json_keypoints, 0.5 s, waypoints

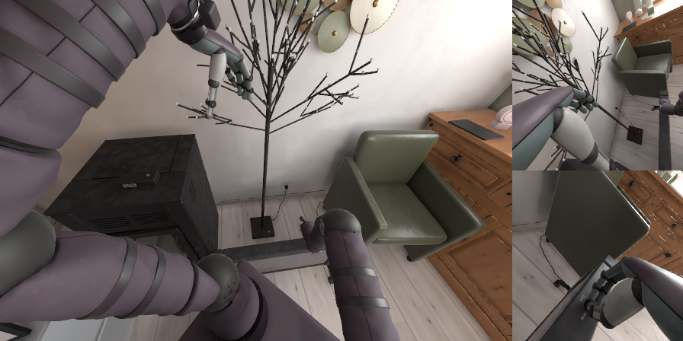R 594 34 488, 1 -1 -100, 82 -57 1, 3, tips 15 32 139, 21 50 140, 4 50 140, -13 44 136, -27 47 121. L 332 361 1300, 0 0 -100, -100 0 0, 114, tips 15 24 137, 21 -109 141, 4 -109 141, -13 -110 136, -28 -111 118. Camera 47 63 1479, 56 43 -71, 61 -79 0
{"right": {"points": [593.0, 35.1, 607.5, 584.4, 40.8, 487.4, 602.9, 27.8, 487.6], "thumb": [15.3, 32.1, 139.1], "index": [21.5, 49.9, 140.1], "middle": [4.0, 49.7, 140.4], "ring": [-12.6, 44.1, 136.2], "little": [-27.3, 47.3, 120.9]}, "left": {"points": [332.3, 361.0, 1419.9, 264.8, 360.9, 1300.1, 399.0, 361.1, 1299.7], "thumb": [15.0, 24.4, 137.4], "index": [21.0, -109.2, 140.6], "middle": [4.0, -109.3, 140.5], "ring": [-12.5, -110.0, 135.9], "little": [-28.1, -111.1, 118.1]}}

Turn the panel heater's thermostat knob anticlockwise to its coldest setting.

{"right": {"points": [591.1, 34.8, 606.8, 581.2, 33.1, 486.8, 601.2, 35.1, 486.8], "thumb": [17.2, 49.8, 133.2], "index": [19.8, 40.4, 136.2], "middle": [4.7, 43.8, 137.4], "ring": [-12.6, 44.0, 136.2], "little": [-27.3, 47.5, 120.9]}, "left": {"points": [332.2, 361.0, 1419.9, 265.0, 360.9, 1300.0, 399.2, 361.1, 1299.8]}}
